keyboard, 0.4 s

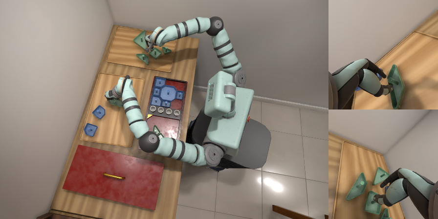R -61 851 674, 0 100 -1, -52 1 85, 13, tips 13 21 104, 13 57 106, 6 36 62. L -259 905 361, 2 100 -1, 100 -2 4, 14, tips 13 -21 105, 13 -57 105, 5 -37 62. Base. Camera 978, 3 95 31, 100 -3 0

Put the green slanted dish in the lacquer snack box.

L> a7 f4 w1 q2 x1
